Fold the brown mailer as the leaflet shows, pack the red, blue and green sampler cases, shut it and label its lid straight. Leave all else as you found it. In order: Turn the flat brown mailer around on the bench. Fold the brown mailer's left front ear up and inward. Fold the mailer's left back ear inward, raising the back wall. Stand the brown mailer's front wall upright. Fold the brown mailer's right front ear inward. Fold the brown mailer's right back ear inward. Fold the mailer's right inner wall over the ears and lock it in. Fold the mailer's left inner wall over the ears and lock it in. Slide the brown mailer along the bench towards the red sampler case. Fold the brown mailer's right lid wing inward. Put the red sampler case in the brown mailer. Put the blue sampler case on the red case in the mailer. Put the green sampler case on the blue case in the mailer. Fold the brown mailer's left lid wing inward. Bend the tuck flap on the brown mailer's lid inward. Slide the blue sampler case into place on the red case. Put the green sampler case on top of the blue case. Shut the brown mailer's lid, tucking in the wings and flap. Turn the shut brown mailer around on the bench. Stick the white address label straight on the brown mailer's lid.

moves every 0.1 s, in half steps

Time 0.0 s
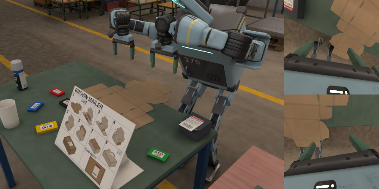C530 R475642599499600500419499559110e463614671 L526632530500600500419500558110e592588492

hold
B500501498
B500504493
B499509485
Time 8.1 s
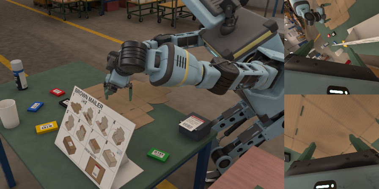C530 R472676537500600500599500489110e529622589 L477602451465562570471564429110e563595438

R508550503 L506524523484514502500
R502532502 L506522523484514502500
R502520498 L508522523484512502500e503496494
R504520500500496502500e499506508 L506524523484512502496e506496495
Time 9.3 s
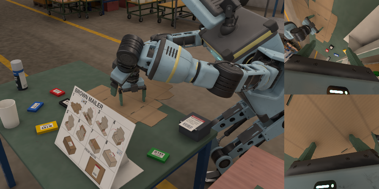C530 R490681539500600500594500534109e525626608 L483617466482582554446538425099e565596435

R551522503500458500500e498504524 L512524523486514501500
R546522501500456500500 L512524521486514503500
R544522501500458500500 L514524519486516503500
R542522500500458500500 L516526518488516501496
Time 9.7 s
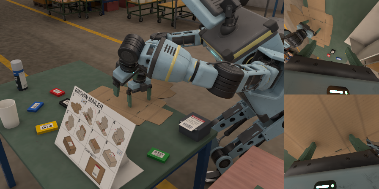C530 R498681539500600500580500560110e525626611 L486622470486587547437529428095e566596434

R540522498500458500500 L516526518488516501500
R536522496500458500500 L518526518488516501500
R534522497500458500500 L518524518488516503500
R532522497500458498500 L518524520488516503496
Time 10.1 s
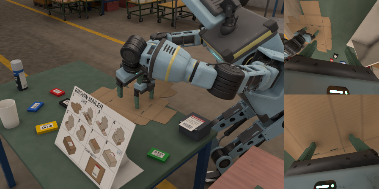C530 R504681538499600500559500580108e525626612 L489628474490591540428521434091e566597433

R528522497500458498500 L518526520488516501500
R528522495500456498500e500504502 L518526518488516501500
R524522496500458500500 L518526516488516503500
R522522496500458500500 L520524516488518503497
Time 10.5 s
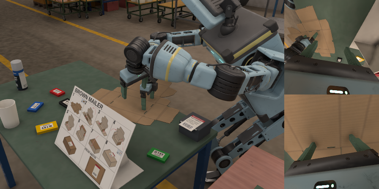C530 R509681537499600500534500594109e525625612 L494633478492594533420514441087e567598433

R516522494500458498500 L522524516490518503500
R514522495500456498500 L522524516490516501500
R510522495500456498500 L522526516490516501500
R506522495500456500500 L520526516490518503496
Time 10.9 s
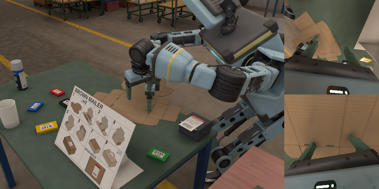C530 R511681536500600500506500600110e525626611 L499638482495596526413508451084e567599432

R502522496500456500500 L522524514490518503500
R499522494500456500500 L522524514490518503500
R495522494500456500500e501502494 L524524516490518503500
R492522497500454500500e501502494 L524524514490518501496
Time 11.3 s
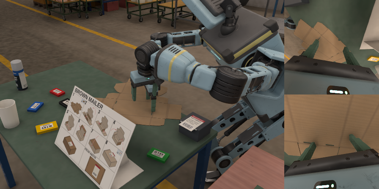C530 R511681534500600500478500598110e525625610 L504643486495598519407503463080e568599431

R488522497500454500500e502506496 L524524514492518501500
R484522498500454500500e500504496 L526524513492518503500
R480522500500454500500e500506496 L525526511492518503500e504500496
R478522500500454500500e502508496 L525524511492518501496
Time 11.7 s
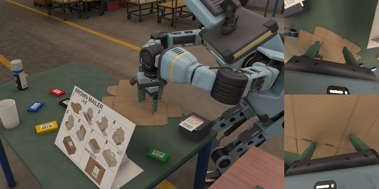C530 R509681534500600500451500587110e525624609 L510648489495599514403499475076e569600430

R476522502500454500500 L525522511492518503500
R472522505500456500500 L526524513492520503500
R469522507500456500500 L527524511492520501500
R469522507500458500500 L529522511494518501497
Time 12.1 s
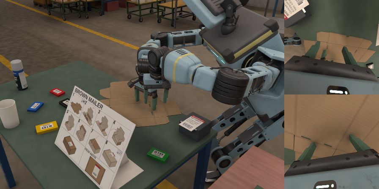C530 R504681534500600500428500569110e525624608 L516653491495600508401496490072e569600430

R477522506500470500500 L529522511494518503500
R486516503 L529522509494520503500
R492488505 L531520511494520501500
R494456503500498500500 L529520511494520501496
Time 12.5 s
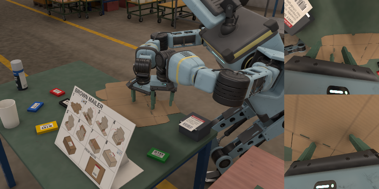C530 R502681534500600500420500560110e525624608 L523657494494600504400494504069e570601429

R498438500500514500500e498462502 L531520511494518503500
R502446500500526500500 L531518509494518503500
R500470500500520500500 L521510506
hold
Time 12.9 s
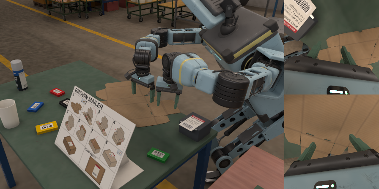C530 R502670535500600500429500570110e525618608 L529661496493600501402493516065e570602429

L500502500500500500500
hold
R500500500500500502486 L496502498500502500494
R491504507498506502500 L474508499496514502500
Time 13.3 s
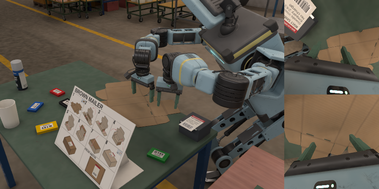C530 R502670535500600500429500570109e525618608 L528661495493600501402493517065e570602429

R480508516496514504473 L451516497492528503487e480502518
R476510521497518506500 L441522496490534503500e474502525
R476510519497518506486 L439522496490536505494
R478510516496516504500 L441522496492536505500
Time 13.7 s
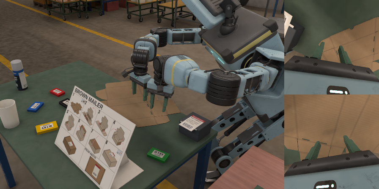C530 R497672538496600498437499578069e525619612 L517665495490599497408492539046e565603433

R478510518496518504486 L441522494492536505494
R476510521497518506500 L439520494490536505500
R476510521497516506486 L439520496491534507494
R476510519497516506500 L439520496491534507500
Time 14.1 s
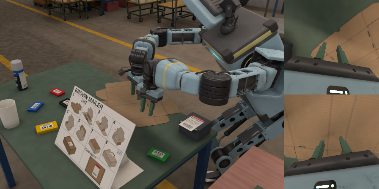C530 R492674542491600496448499585042e525620616 L504669493486599494422493562034e560606438

R478508518497518506486 L441520496490534505493
R478508518497518506500 L439520496490536505500e479508528
R476510521494516505487 L439520496492536505494e481504528
R478512518496514504500 L439522496490536505500e481512528
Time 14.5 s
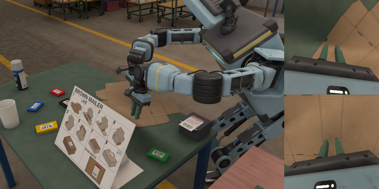C530 R487676546487599495459500591016e525621620 L491674492481598492441495581021e556608444

R482514516496514504500 L441522496490534505494e479516530
R489518509498510504500 L443524496492532505500
R492520505 L447522497493530507500
R498524500 L468534499494520505500
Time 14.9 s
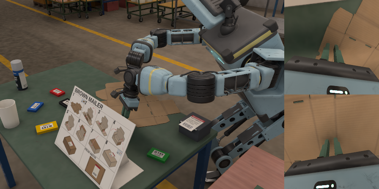C530 R484680549484598494466500594016e525623622 L479679491475596491463499593015e552612450

R500524500 L486540499498508502500
R502516500 L496528500500502500500
R504516504 L500518504
R516516522e503498528 L518518520
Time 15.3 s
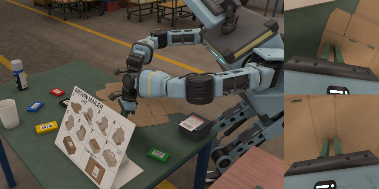C530 R484681549482598494466500594016e525624622 L477682491474596490466500594015e551614451

R533516545 L539518542
R538516556 L554518555
R534516553502502496500 L557518550
R524516540 L554518539
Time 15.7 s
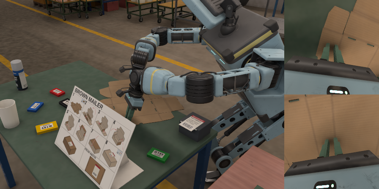C530 R490681557482598493466500594015e527624633 L485682500472596490466500594014e551613451

R517516530 L553518529
R511516525 L557518524
R504516520 L562518520
R499516512 L562518514e509496485
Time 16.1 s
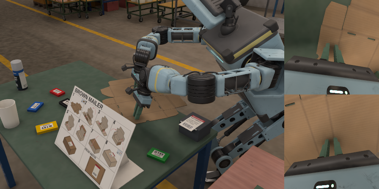C530 R492681562483598494467500594015e528624637 L495682504472595490466500594015e552612449

R492516505 L561518510
R488516499 L559518508
R485516493 L555518506
R483516490 L553518507
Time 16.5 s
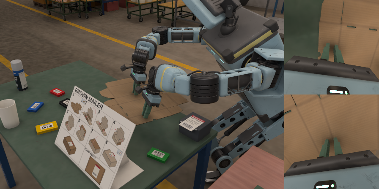C530 R491681562484599494467500594015e528624636 L505682506472595490467500594015e554610446

R480516486 L551518507
R480516482 L551518507
R480516480 L549518507
R480516478 L547518507
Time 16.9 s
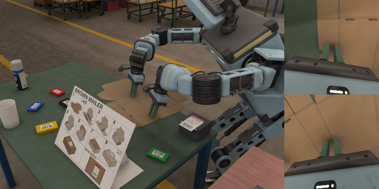C530 R488681559485599495466500594015e527624632 L513682508472595490467500594015e555610444

R479516474 L545518509
R479516472 L543518510
R479516470e495500468 L541518510
R479516468 L537518512
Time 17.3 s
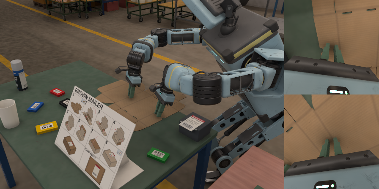C530 R485681554485599495466500594015e526624626 L520682509472595490466500594015e555610444

R478516466 L537518512
R480516466 L534518515e495502509
R480516464 L534518515
R480516462 L534518517
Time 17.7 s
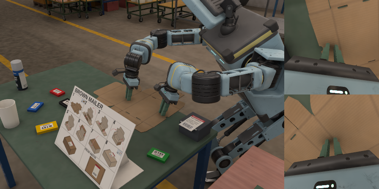C530 R482681547485599495466500594014e525623619 L525682512472595490466500594015e555609445

R482516464 L530518517
R487516475 L521518512
hold
R495516494
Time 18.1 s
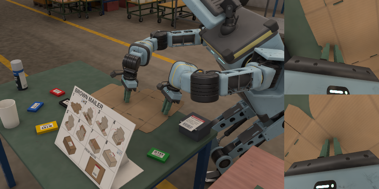C530 R480681543485599495466500594014e525624614 L527682514472595490466500594015e554609446

R495514494498500502500
R493512495 L510514503
R493494495 L510494503
R497476494 L504474498504500496507
R516474484498496502500 L471468471508494501500
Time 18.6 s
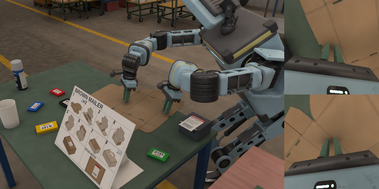C530 R479679542484599494466500594016e525623613 L528680514474596491466500594015e555608446

R535486470496490500500 L446478443512486503513
R541498464494488499500 L431488431514482503500
R542500463494488499500 L426490429516482502507e539504452
R543500465494488499500e500498496 L428490429515484505500e540504458
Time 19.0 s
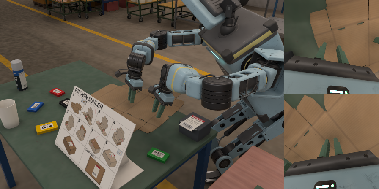C530 R487677536485598490459503591016e525623613 L515676501473596498456489589035e563609434

R542500463494488499500 L429490431515482505505e533506464
R541498464494488501500 L426492441517482504500
R543502465494486499500 L421494458517484504500
R543502465496486498500 L414500489515484505500
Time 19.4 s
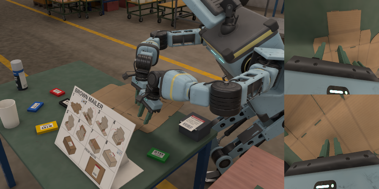C530 R497677528486598484451507587016e525623611 L499674488469595506445478581040e567611429

R541500468496488498500 L408504520515482505500
R532508475496492498500 L403506536515482507500
R518516484496496498500 L403506538515482507500
R509522491498498500500 L401506538515484505500e453512567
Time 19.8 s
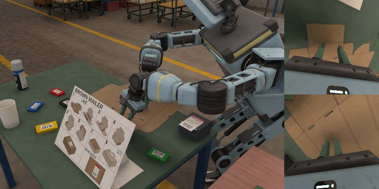C530 R503679522488597480445510583016e525625609 L479675493465593511436467570040e558615440

R504522498 L402506540515484505500e450516578
R500516502 L404504540515482505500
L413510535515484505500
L440524522511488505500
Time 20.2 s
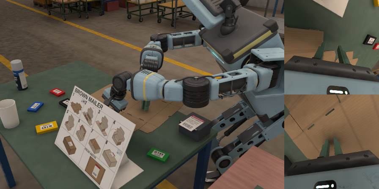C530 R504681522488597480445510583015e525626609 L458676500461590517430459558040e548619457

L473532507506492503500
L507524485502492498500
L529512465499488490500
L539514450497478486500
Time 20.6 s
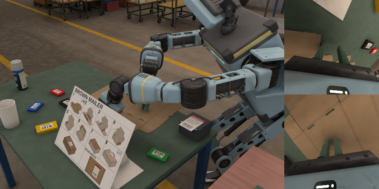C530 R504681522488597480445510583015e525626609 L457680498461590517425458551038e548622457

L542512443497472486500
L546512443499468486500
L549512445500466484500
L553512448500466484500
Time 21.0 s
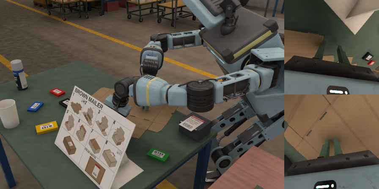C530 R504681522488597480445510583015e525626609 L466681487466594510412465532038e553619448

L556512454500464484500
L560512458503464486500
L562512459503466486500
L563512465505466485500e526488463
